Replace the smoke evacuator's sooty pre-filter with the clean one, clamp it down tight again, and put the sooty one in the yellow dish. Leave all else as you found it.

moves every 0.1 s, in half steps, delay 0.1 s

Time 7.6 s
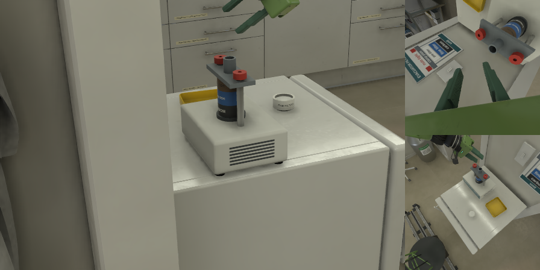C525 R512588570432565532540571442042e632482607

R503494481454550506500
R501496481454552506500
R501502479455552503500
R503506479455554503500
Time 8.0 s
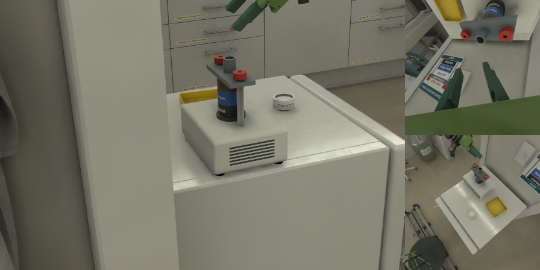C525 R513587567440573533513550414042e630483606

R503510481457554503500
R504518483459556500500
R505522486460556498500
R505526488462558495500
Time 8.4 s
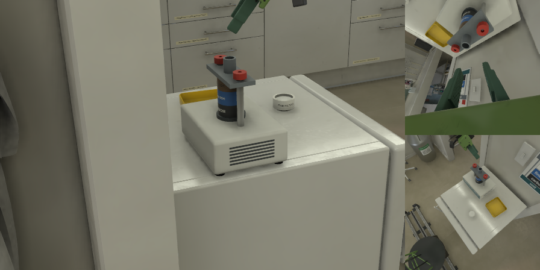C525 R513589562452582530475520405042e627486605

R506524490464558495500
R506526490465560493500
R506526490467560492500
R506526492468560490500
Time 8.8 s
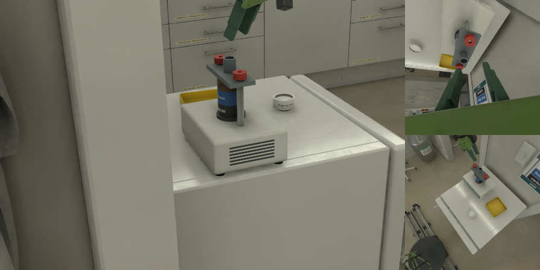C525 R514595560467591524436497423042e622490605

R507524494468562488500
R509524494470562487500
R506524492474562486500
R507524494475560484500
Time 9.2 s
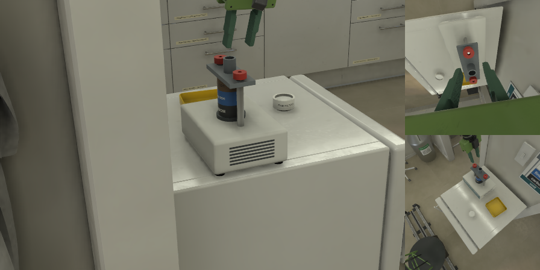C525 R516601558485598513406490466042e615495608

R507522494477554483500
R505514497484542488500
R503508497489528490500
R501504498495514495500
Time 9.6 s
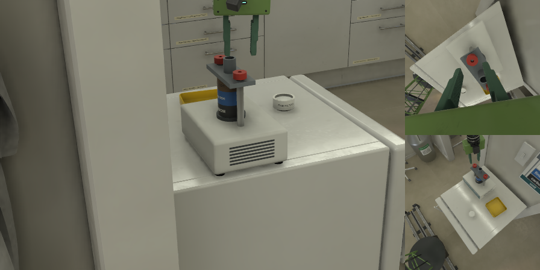C525 R517604557497600503400497500042e611497610

R500502500
hold
hold
hold
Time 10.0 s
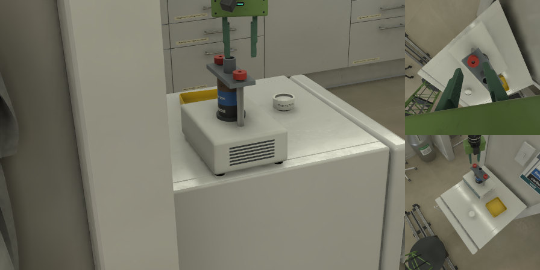C525 R517605557500600500400500507042e610498610

R499518498499500498497
R498536499
R496548499
R498544501
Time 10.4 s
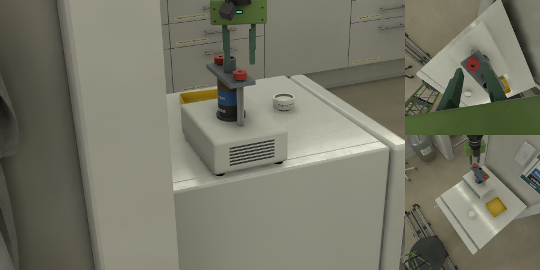C525 R517610557501600500400501507039e609500610

R500536500
R499530498
hold
R500504500
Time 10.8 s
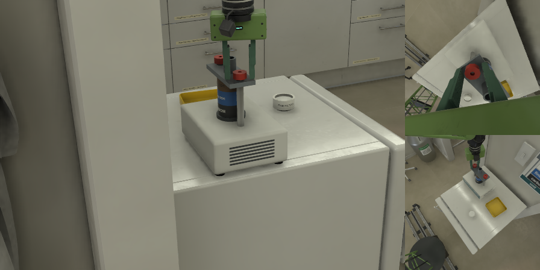C525 R517618557501600500400501507039e606503608

R500500500498500501478
R500500500
hold
hold
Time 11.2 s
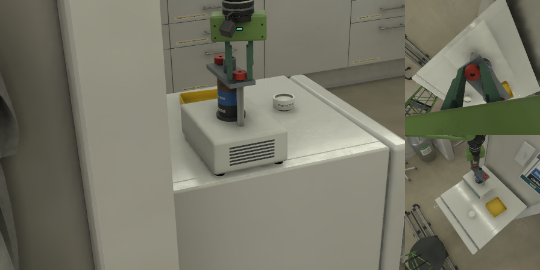C525 R517618557500600499400501507027e606503609

hold
hold
hold
hold
R500500500500466500500
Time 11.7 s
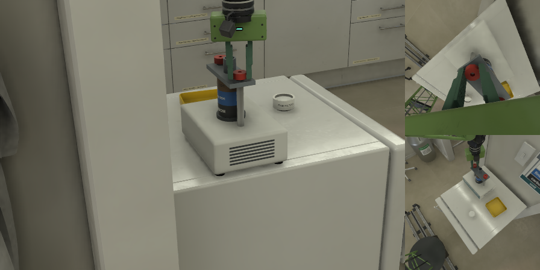C525 R517618557500600499400500507026e606503609

R501500502500430500500
R501500502501416502500
R501500502501416502500
R501500502500416500500
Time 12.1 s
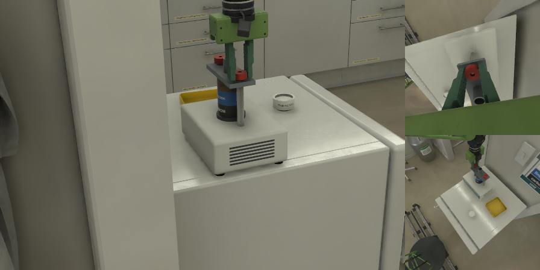C525 R517618557501600500408500460026e606503609

R499500502500416500500
R499500502501416502500
R500500500499414502500
R500500500498414501500
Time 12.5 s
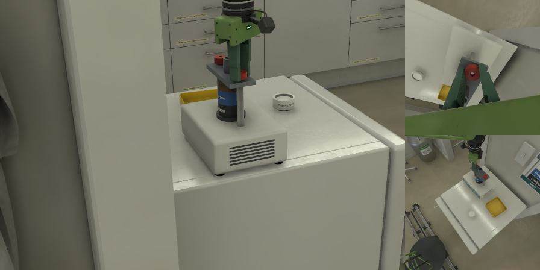C525 R517618557501600500449500414026e606503608

R498500501498416501500
R498500501498416501500
R498500501498416501500
R498500501498416501500
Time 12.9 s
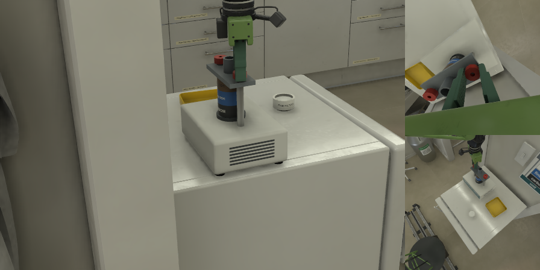C525 R517617557500600500517500401026e606503608

R498500501498416501500
R498500501498416501500
R500500500498416501500
R500500500498416501500
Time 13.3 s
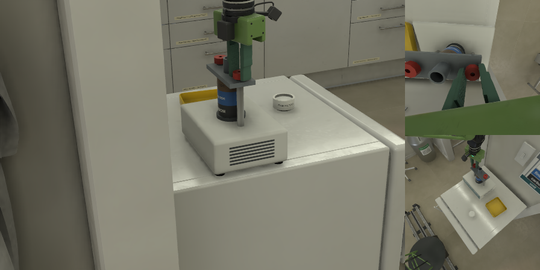C525 R517617557500600501566500425026e606503608

R500500500498416499500
R500500500498416499500
R500500500498416499500
R500500500498416499500
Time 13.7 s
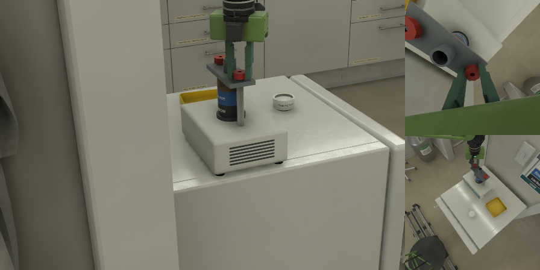C525 R517617557500600500597501477026e607503608

R500500500499416498500
R500500500499416498500
R500500500499414498500
R500500500499414498500
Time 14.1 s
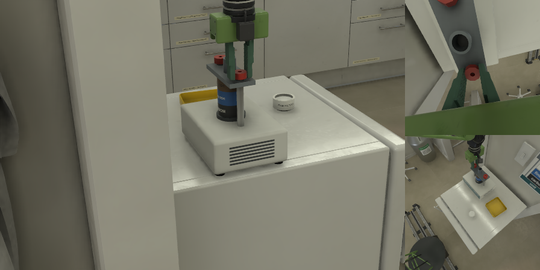C525 R517617557499600500589501546026e607502609

R500500500499416498500
R500500500499416498500
R500500500499416498500
R500500500501416498500
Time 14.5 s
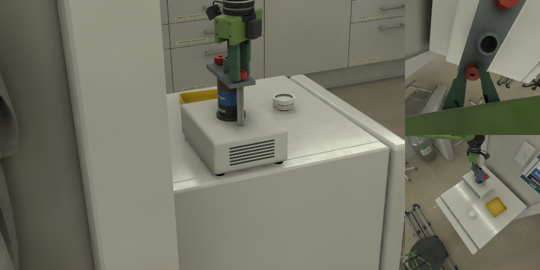C525 R517617557499600500545501589026e607502609

R500500500501416498500
R501500502501416498500
R501500502502416499500
R501500502502434499500
